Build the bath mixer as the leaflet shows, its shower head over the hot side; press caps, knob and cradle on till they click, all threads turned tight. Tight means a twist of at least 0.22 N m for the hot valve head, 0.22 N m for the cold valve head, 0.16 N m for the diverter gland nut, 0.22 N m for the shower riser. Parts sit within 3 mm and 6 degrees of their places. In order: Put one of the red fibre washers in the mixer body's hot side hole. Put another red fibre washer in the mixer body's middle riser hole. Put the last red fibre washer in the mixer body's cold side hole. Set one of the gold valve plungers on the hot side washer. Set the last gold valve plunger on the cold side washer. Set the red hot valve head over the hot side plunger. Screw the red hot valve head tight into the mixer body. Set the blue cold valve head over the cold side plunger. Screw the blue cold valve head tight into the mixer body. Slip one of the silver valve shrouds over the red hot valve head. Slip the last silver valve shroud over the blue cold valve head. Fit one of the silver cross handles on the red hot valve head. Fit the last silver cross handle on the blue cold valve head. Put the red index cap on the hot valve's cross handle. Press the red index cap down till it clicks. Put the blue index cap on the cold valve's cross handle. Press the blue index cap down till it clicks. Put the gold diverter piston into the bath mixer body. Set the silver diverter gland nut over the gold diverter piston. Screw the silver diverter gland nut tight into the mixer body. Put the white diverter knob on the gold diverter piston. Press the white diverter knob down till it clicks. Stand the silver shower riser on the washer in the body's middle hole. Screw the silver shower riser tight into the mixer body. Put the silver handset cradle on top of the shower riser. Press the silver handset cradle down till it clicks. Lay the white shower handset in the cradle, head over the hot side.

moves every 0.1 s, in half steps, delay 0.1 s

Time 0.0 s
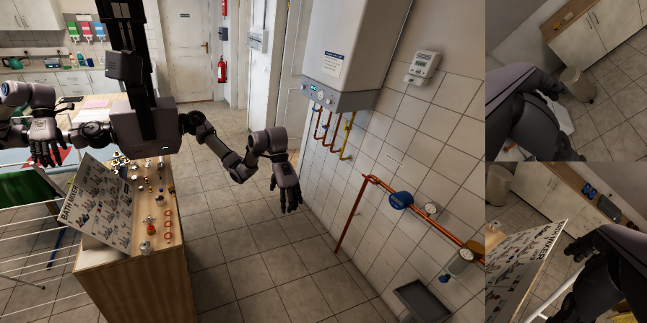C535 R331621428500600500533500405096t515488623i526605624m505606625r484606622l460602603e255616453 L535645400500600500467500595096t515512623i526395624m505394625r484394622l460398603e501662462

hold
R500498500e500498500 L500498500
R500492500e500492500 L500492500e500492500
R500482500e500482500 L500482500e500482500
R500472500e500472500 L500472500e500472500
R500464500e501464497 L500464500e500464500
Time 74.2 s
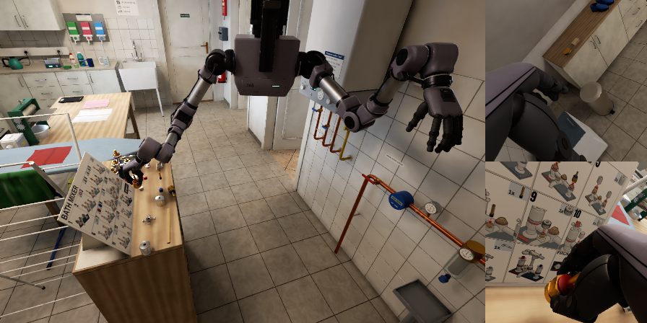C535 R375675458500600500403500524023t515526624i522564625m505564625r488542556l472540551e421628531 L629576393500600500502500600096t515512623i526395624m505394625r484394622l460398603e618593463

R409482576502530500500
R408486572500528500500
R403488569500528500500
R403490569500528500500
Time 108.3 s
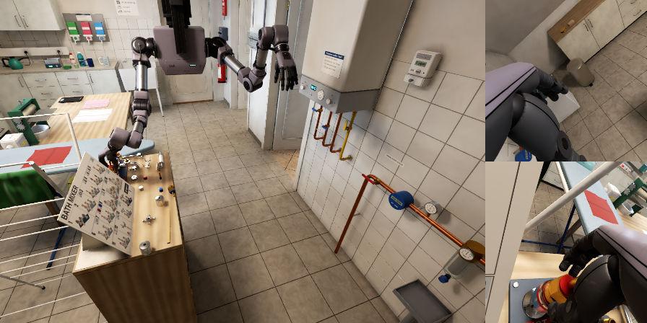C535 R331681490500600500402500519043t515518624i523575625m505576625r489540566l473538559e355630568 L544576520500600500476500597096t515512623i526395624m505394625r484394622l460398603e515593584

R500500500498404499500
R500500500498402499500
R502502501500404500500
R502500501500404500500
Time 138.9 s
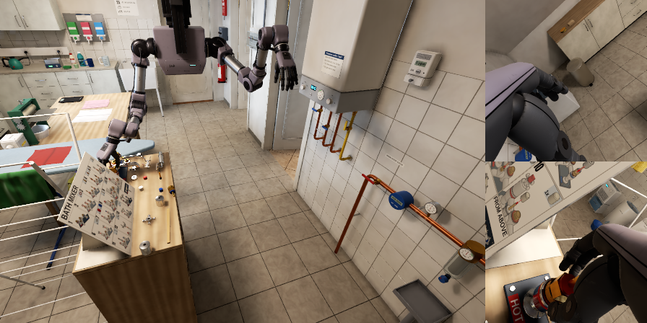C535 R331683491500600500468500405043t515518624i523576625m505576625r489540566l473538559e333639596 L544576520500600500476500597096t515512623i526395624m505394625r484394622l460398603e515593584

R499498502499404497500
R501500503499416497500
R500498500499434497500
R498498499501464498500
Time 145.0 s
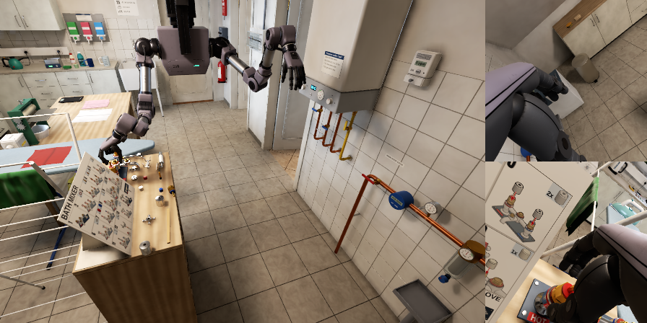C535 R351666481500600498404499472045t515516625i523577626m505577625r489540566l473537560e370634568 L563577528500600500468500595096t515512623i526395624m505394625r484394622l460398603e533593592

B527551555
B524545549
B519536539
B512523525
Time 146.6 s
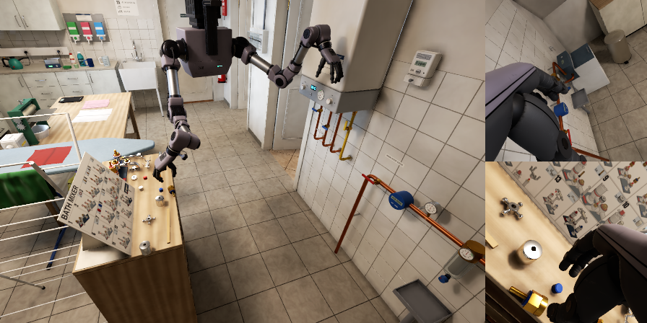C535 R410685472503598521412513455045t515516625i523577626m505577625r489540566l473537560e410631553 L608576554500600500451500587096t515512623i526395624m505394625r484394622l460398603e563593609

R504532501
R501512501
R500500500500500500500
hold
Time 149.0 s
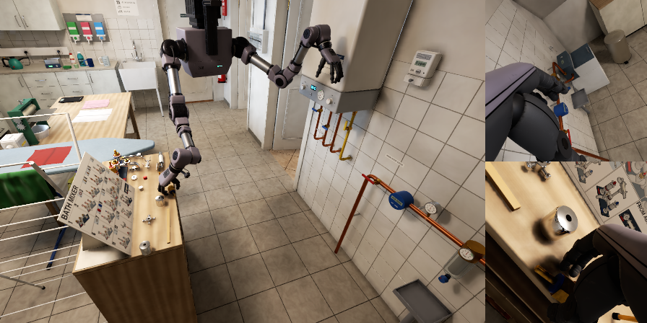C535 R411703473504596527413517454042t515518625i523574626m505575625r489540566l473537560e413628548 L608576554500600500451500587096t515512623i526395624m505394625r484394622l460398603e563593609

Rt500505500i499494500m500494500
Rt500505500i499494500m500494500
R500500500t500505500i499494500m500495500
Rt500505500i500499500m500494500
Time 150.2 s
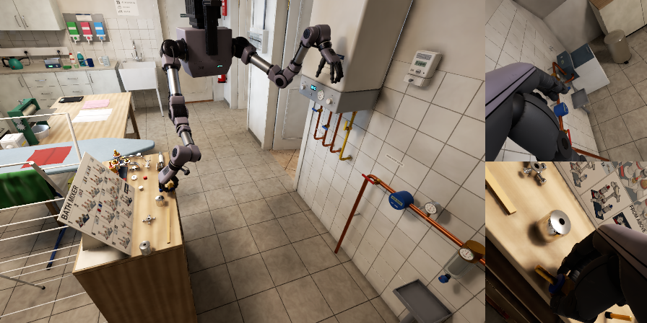C535 R410698473503596528413516453025t515525624i522565625m505566625r489540562l473537556e412629550 L608576554500600500451500587096t515512623i526395624m505394625r484394622l460398603e563593609

R407478507515458537500
R400484508516454541500r500501497l500501498
R401484507518454542500
R408480505519454544500
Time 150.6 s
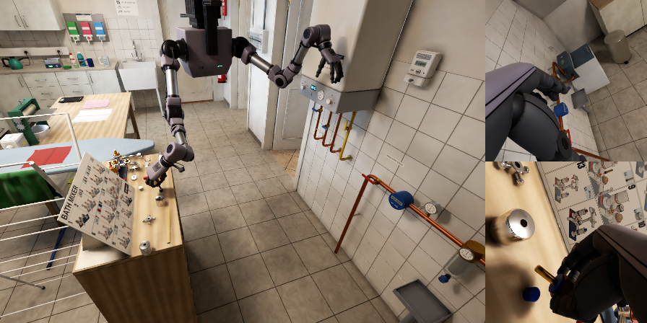C535 R390692475470589533428502431025t515525624i522565625m505566625r489540559l473538554e404633554 L608576554500600500451500587096t515512623i526395624m505394625r484394622l460398603e563593609

R411476505523456545500r500501498l500501498
R419470505525458546500
R424464504525460546500
R432464504526462545500
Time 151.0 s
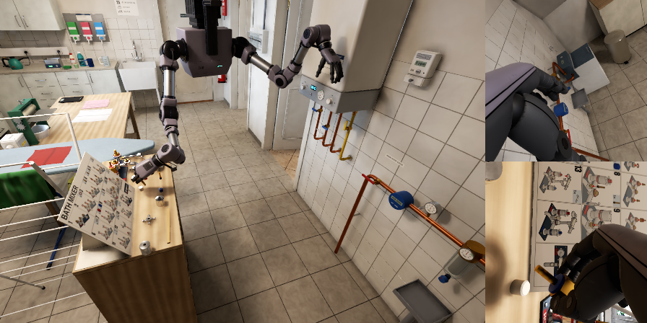C535 R368685476430565530458496409025t515525624i522565625m505566625r488542556l472539552e392636561 L608576554500600500451500587096t515512623i526395624m505394625r484394622l460398603e563593609

R435462504527464546500r500501500l500501499
R442460502529466548500
R448458502530468549500
R455458501530470549500
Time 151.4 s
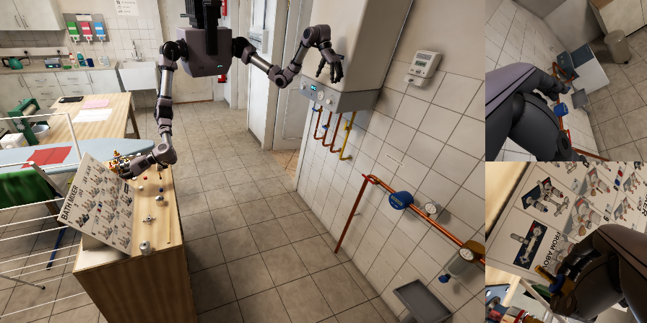C535 R356677476409536520480503402025t515525624i522565625m505566625r488543556l472540551e385637565 L608576554500600500451500587096t515512623i526395624m505394625r484394622l460398603e563593609

R462456499530470552500
R469456498530472552500
R472456498530474552500
R476458499530476552500
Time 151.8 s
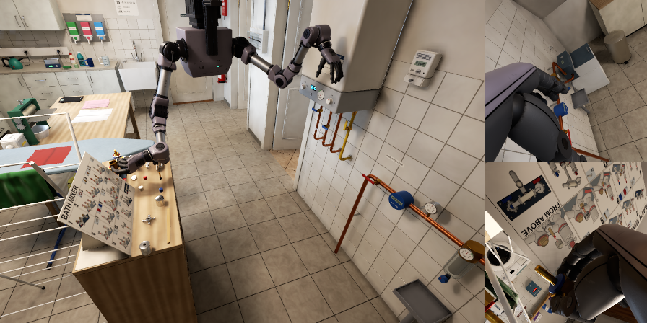C535 R347666475400497503497521402025t515525624i522565625m505566625r488543556l472540551e376636570 L608576554500600500451500587096t515512623i526395624m505394625r484394622l460398603e563593609

R482460499530478552500
R487464496530478552500
R493466496529480553500
R497466497529480556500
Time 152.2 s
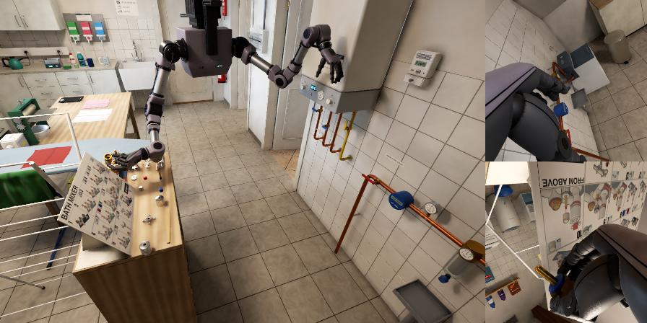C535 R344655474412458479500545411025t515525624i522565625m505566625r488543556l472540551e365634576 L608576554500600500451500587096t515512623i526395624m505394625r484394622l460398603e563593609

R503468497528480555500
R506470497528482555500
R507474498526482556500
R511478500525482558500
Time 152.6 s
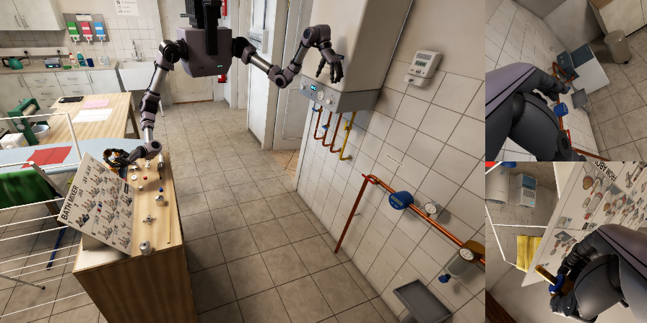C535 R345649473434436460492559420025t515525624i522565625m505566625r488543556l472540551e359632579 L608576554500600500451500587096t515512623i526395624m505394625r484394622l460398603e563593609

R514484500523484559500
R517488503523484559500
R518490504522484558500
R520494505521484559500
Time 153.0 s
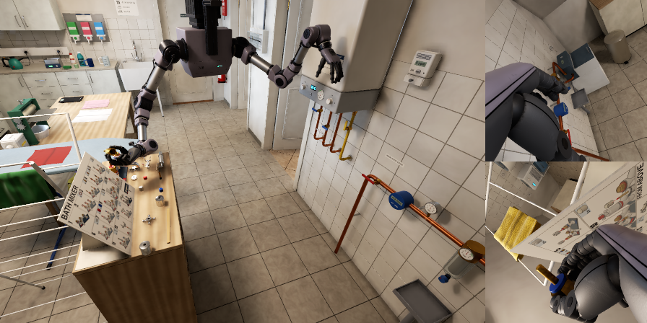C535 R351645472476425439472566430025t515526624i522565625m505566625r488543556l472540551e348626583 L608576554500600500451500587096t515512623i526395624m505394625r484394622l460398603e563593609

R523498505519484561500
R524504507518484562500
R524508510516484561500
R524512512515482562500
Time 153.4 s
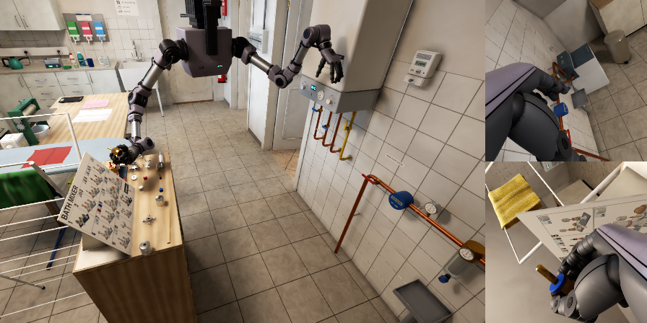C535 R356645473511430429454560434025t514526624i522565625m505566625r488543556l472540551e343622584 L608576554500600500451500587096t515512623i526395624m505394625r484394622l460398603e563593609

R521514515514482561500
R519518518512482562500
R519522521509482562500
R517528525509480562500
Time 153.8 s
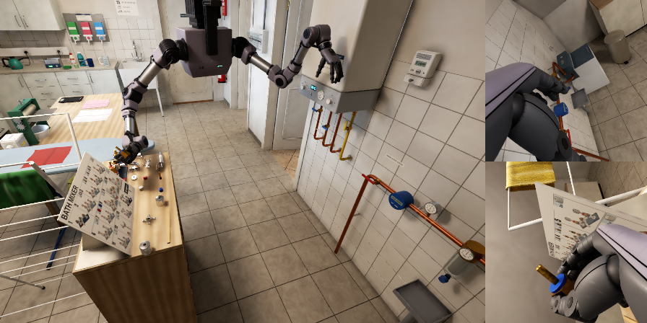C535 R362649476548451427439542433025t514526624i522565625m505566625r488543556l472540551e336615585 L608576554500600500451500587096t515512623i526395624m505394625r484394622l460398603e563593609

R517530525508480561500
R516532527509480562500
R516532527508480561500
R514528525505482552500
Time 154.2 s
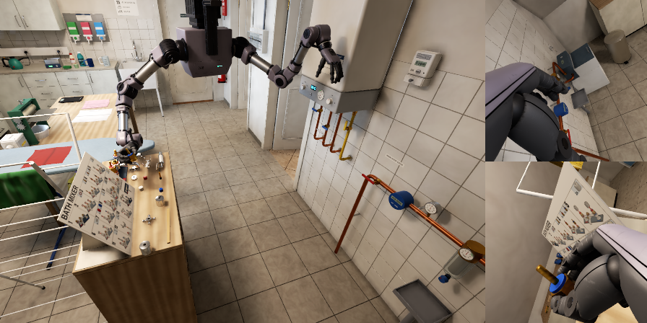C535 R367658482574488434436515425025t514526624i522565625m505566625r488543556l472540551e329606585 L608576554500600500451500587096t515512623i526395624m505394625r484394622l460398603e563593609

R513522518505486541500
R509512511503490525500
hold
R500500500500498503500
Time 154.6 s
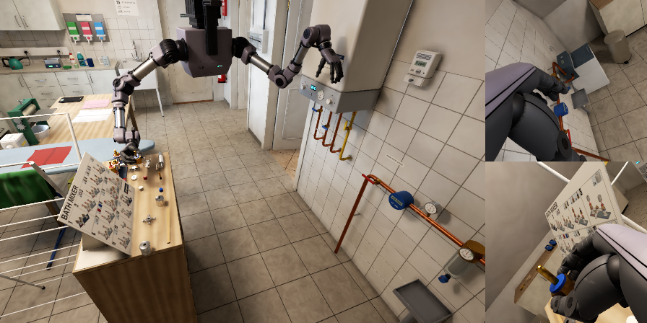C535 R370662486580510441441501419025t514526624i522565625m505566625r488543556l472540551e327603584 L608576554500600500451500587096t515512623i526395624m505394625r484394622l460398603e563593609

hold
hold
B496498495
B485495482
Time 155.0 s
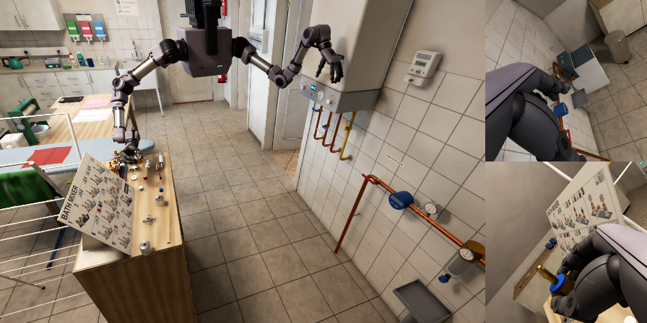C535 R370663486581511442442500419025t514526624i522565625m505566625r488543556l472540551e326603585 L608576554500600500452500587096t515512623i526395624m505394625r484394622l460398603e563593608

B469491463
B456489448
B448487439
B448487438
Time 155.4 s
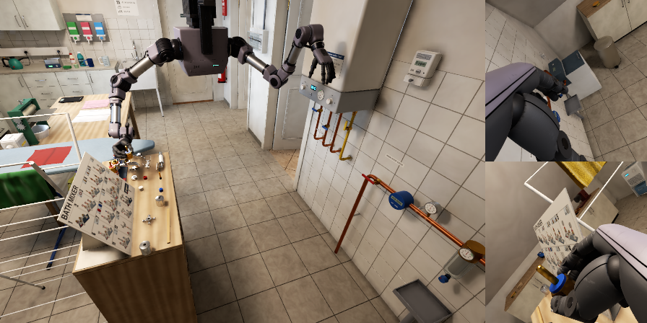C535 R349663501575511435434500425025t514526624i522565625m505566625r488543556l472540551e315603603 L592576547500600500460500592096t515512623i526395624m505394625r484394622l460398603e553593606

B455488446
B467491460
B483495479
hold
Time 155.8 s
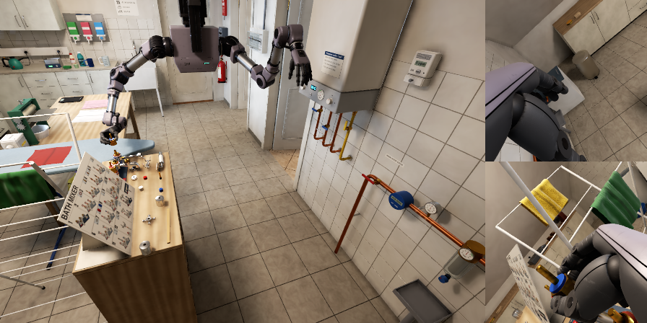C535 R314663535563511423423500437025t514526624i522565625m505566625r488543556l472540551e297603641 L561577539500600501476499597096t515512623i526395624m505394625r484394622l460398603e532593603

hold
R501500498
hold
hold
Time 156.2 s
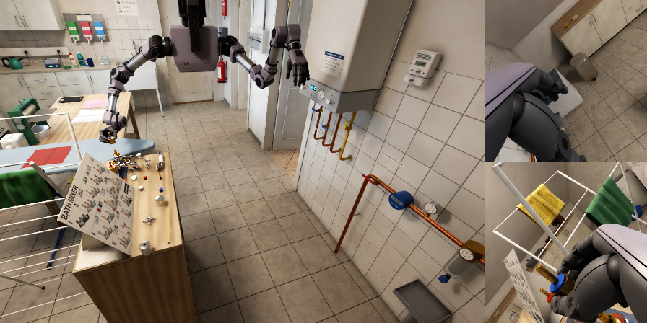C535 R315663535563511423423500437025t514526624i522565625m505566625r488543556l472540551e298603640 L562576539500600500476500597096t515512623i526395624m505394625r484394622l460398603e533593603

R500516500
R501532503
R503536504500502500500
R501530503
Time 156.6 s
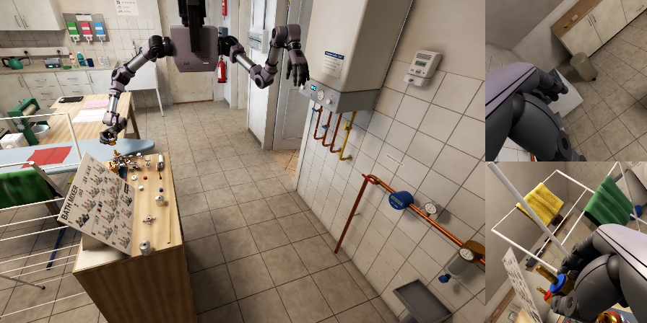C535 R315667535563511423423500437025t514526624i522565625m505566625r488543556l472540551e301608641 L562576539500600500476500597096t515512623i526395624m505394625r484394622l460398603e533593603

R499516502
R498504499
R498500499502500501500
hold
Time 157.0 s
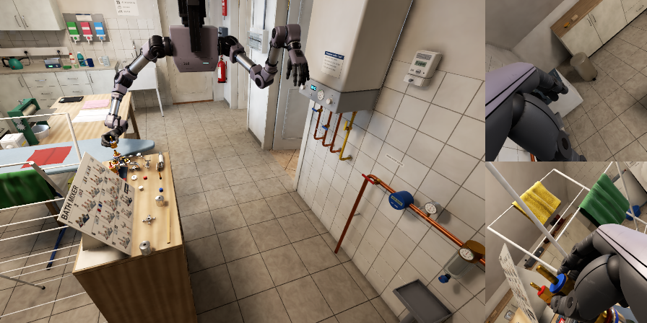C535 R315670535562511423422500437025t514526624i522565625m505566625r488543556l472540551e302609641 L562576539500600500476500597096t515512623i526395624m505394625r484394622l460398603e533593603

hold
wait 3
R501500498
hold
hold
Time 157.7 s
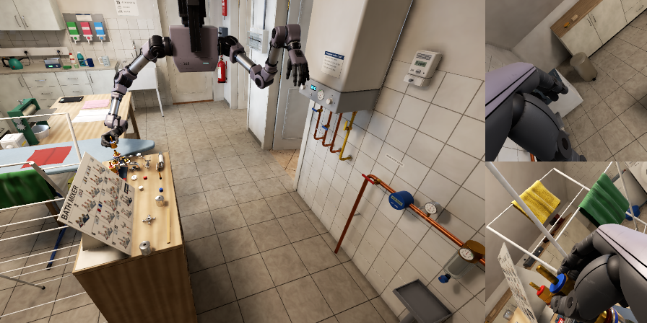C535 R315670535562511423422500437025t514526624i522565625m505566625r488543556l472540551e302609641 L562576539500600500476500597096t515512623i526395624m505394625r484394622l460398603e533593603

hold
R502502501501500503500
R502508501501500507500
R502516501
R500522500
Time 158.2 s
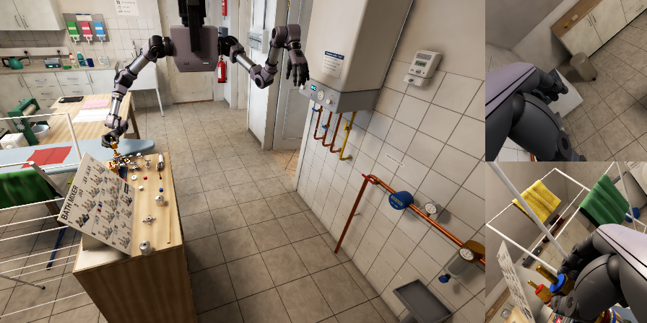C535 R315671535562514423422498437025t514526624i522565625m505566625r488543556l472540551e303610641 L562576539500600500476500597096t515512623i526395624m505394625r484394622l460398603e533593603

R500524500t504523493m500491497
R500524500
R500524500502500501500
R498522499
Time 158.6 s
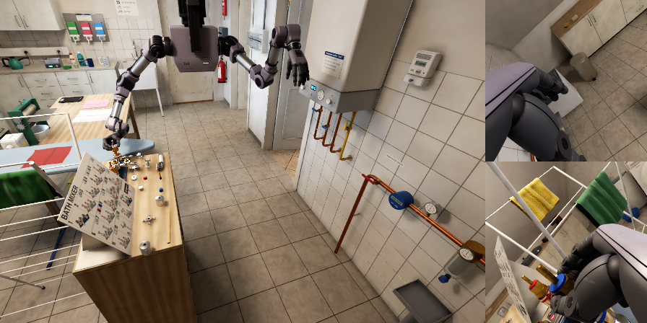C535 R315677535562513423422498437025t515526624i522565625m505566625r488543556l472540551e306614640 L562576539500600500476500597096t515512623i526395624m505394625r484394622l460398603e533593603

R500522500
R501526503
hold
Rt499522493i499486496
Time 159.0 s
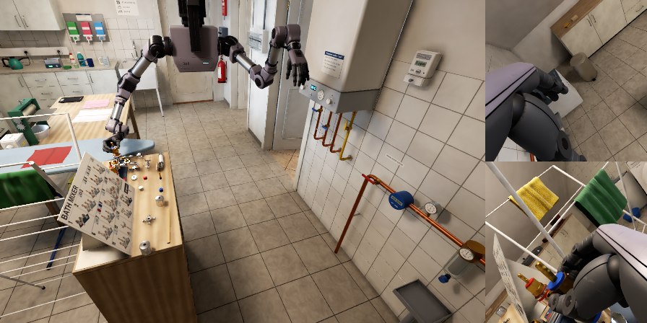C535 R315679534562513423422497437025t518527624i522566626m505566625r488543556l472540551e309617638 L561576539500600500476500597096t515512623i526395624m505394625r484394622l460398603e533593603

R502516508t499521493m500490496
hold
hold
R502508508
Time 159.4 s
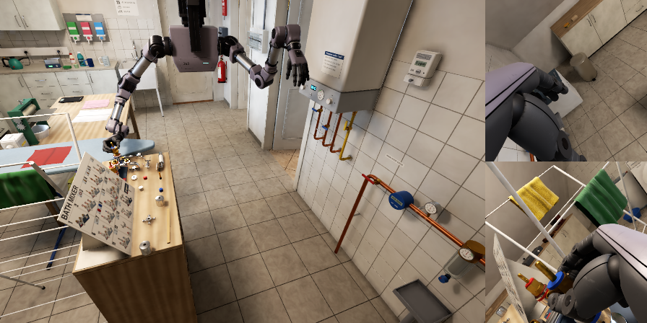C535 R315679534562513423422497437025t519527624i522566626m505566625r488543556l472540551e309617638 L561577539500600500476500597096t515512623i526395624m505394625r484394622l460398603e533593603

R502500508
R504500505
hold
R503504504
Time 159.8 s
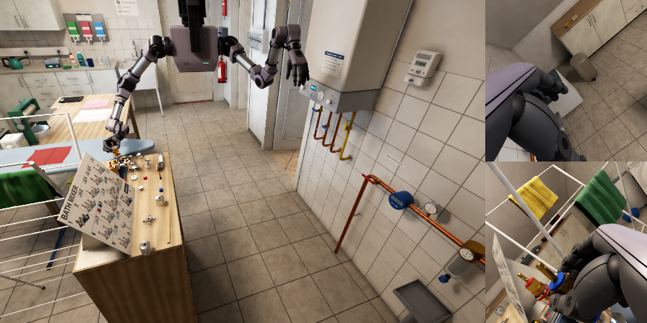C535 R315679534562514423422498437025t516527624i522566626m505566625r488543556l472540551e308616639 L562577539500600500476500597096t515512623i526395624m505394625r484394622l460398603e533593603

R503504506
R501504507
R498504508t503521494m500489496
R497504505
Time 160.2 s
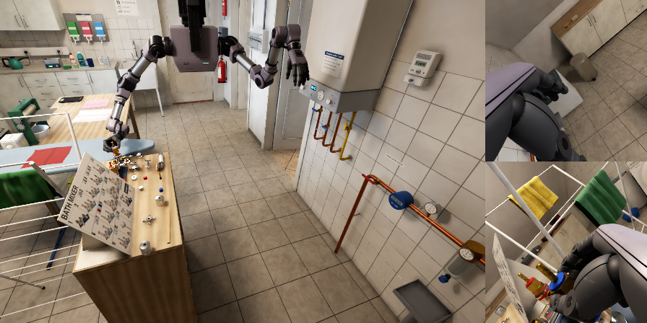C535 R315679535562514423422498437025t516527624i522566626m505567625r488543556l472540551e308616639 L562576539500600500476500597096t515512623i526395624m505394625r484394622l460398603e533593603

R497504501
R501504498
R504504497
R505504503
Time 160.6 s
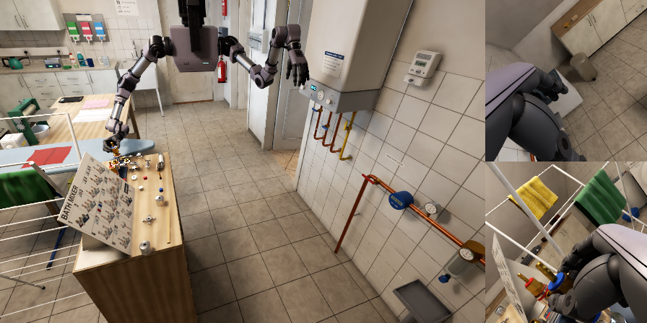C535 R315679534562514423422498437025t518526624i522566626m505565625r488543556l472540551e308616638 L562576539500600500476500597096t515512623i526395624m505394625r484394622l460398603e533593603

R507504508
R501504510
R497506510
R494506503
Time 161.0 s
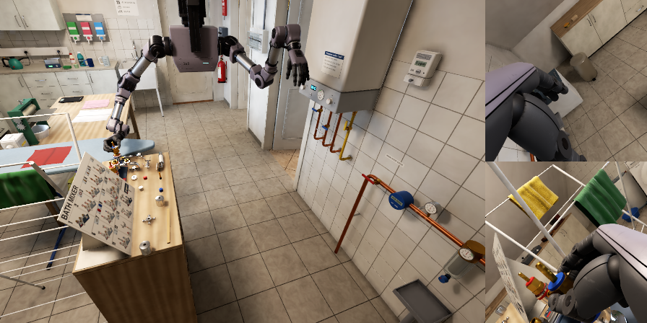C535 R315679535562514423422498437025t518526624i522566626m505566625r488543556l472540551e308616639 L562576539500600500476500597096t515512623i526395624m505394625r484394622l460398603e533593603

R494504499
R498504499
R502504501
R503510502
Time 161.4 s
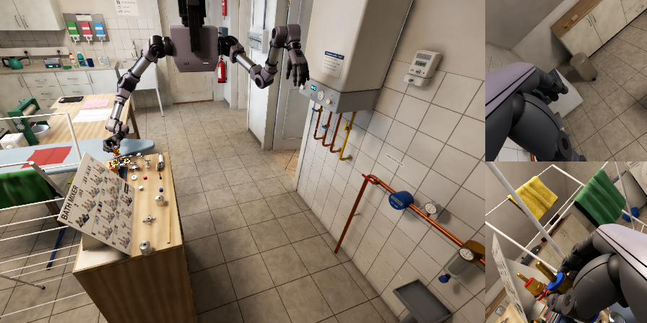C535 R315679535562514423422498437024t519526625i522566626m505565625r488543556l472540551e308616639 L562576539500600500476500597096t515512623i526395624m505394625r484394622l460398603e533593603

R503516502
R503516504
hold
hold
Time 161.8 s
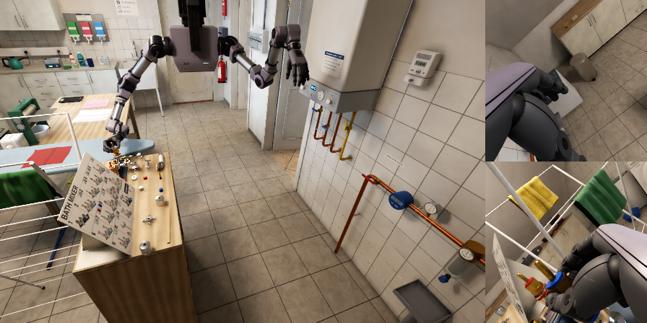C535 R315680535562513423422497437024t521526625i522565626m505564624r488543556l472540551e309617638 L561576539500600500476500597096t515512623i526395624m505394625r484394622l460398603e533593603

R503498504
R503482504
R502470501t498523492i499488496m500492497
R499462497498500499500
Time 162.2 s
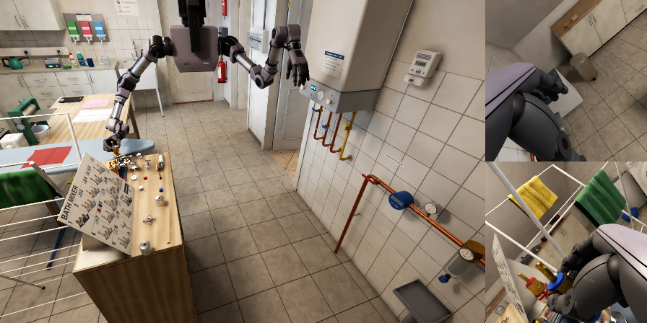C535 R315676535562514423422498437024t518526625i522565626m505565625r488543556l472540551e306614640 L562576539500600500476500597096t515512623i526395624m505394625r484394622l460398603e533593603

R499462497
R498466499t502523493
R498480499
hold
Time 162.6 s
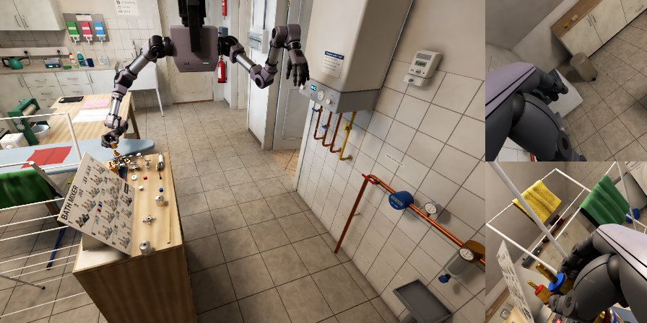C535 R315670535562514423422498437025t517526624i522565625m505565625r488543556l472540551e303610640 L562576539500600500476500597096t515512623i526395624m505394625r484394622l460398603e533593603

hold
R502504501499500506500
R502512501499500511500
R502520501500500509500
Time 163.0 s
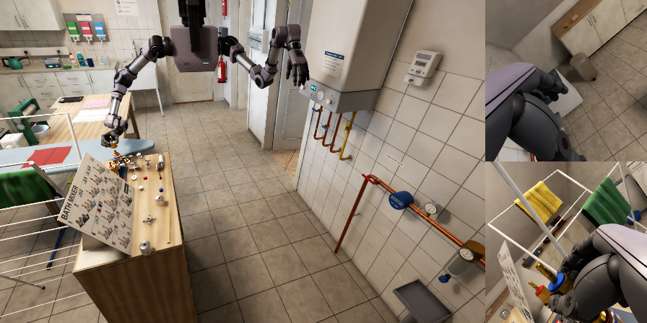C535 R315671535561515423422495437025t517526624i522565625m505565625r488543556l472540551e303610641 L562576539500600500476500597096t515512623i526395624m505394625r484394622l460398603e533593603

R500526500t503523493
R498526499
R500526500
R500524500
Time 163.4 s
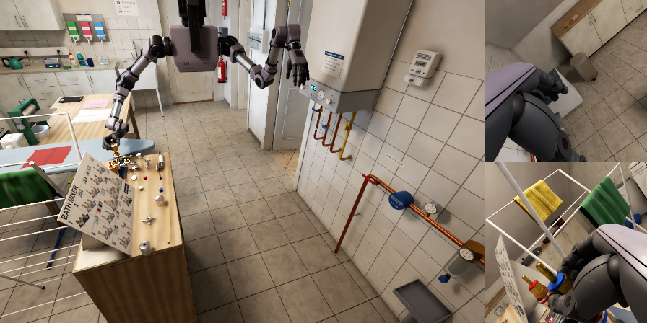C535 R315677535561516423422493437025t518526624i522565625m505565625r488543556l472540551e306614639 L562576539500600500476500597096t515512623i526395624m505394625r484394622l460398603e533593603

R500524500
R500522500
R500520500
R501520503
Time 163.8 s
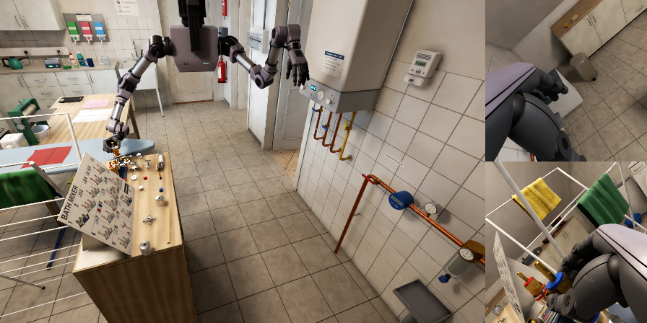C535 R315680534561515423423493437025t521525624i522565625m505565624r488543556l472540551e309617638 L561576539500600500476500597096t515512623i526395624m505394625r484394622l460398603e533593603

R500516504
hold
hold
R502506505t496523493i499489497
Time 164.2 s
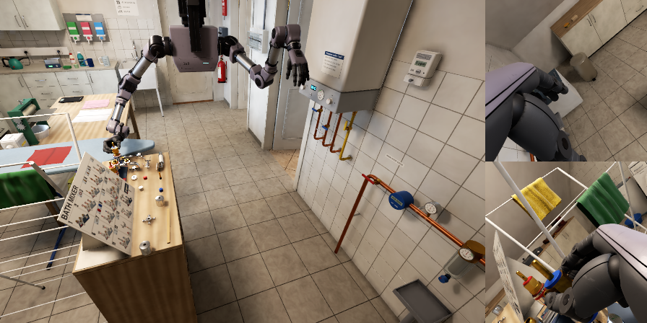C535 R315680534561515423423493437025t522526624i522565625m505566625r488543556l472540551e309618638 L562577539500600500476500597096t515512623i526395624m505394625r484394622l460398603e533593603

R502500505
R501500503
hold
R501504503
